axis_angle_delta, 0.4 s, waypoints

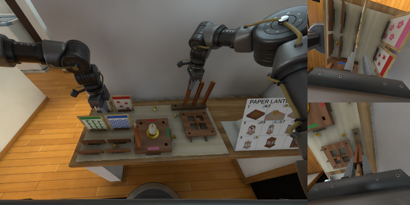R 656 -224 220, 0 0 -100, 100 5 0, 19. L 500 245 199, 0 0 -100, 100 4 0, 24. Base. Head 0 48. Camera 129 -8 658, 67 0 -74, 0 -100 -1

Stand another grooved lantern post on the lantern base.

right position: -0.2 0.1 4.6; rotation: 0.15 0.06 -0.99 0.5; gripper: 0.0
left position: 0.0 0.0 0.0; rotation: 0.30 -0.05 -0.95 0.2
base: 0.0 0.0 0.1
head: -0.3 -0.1
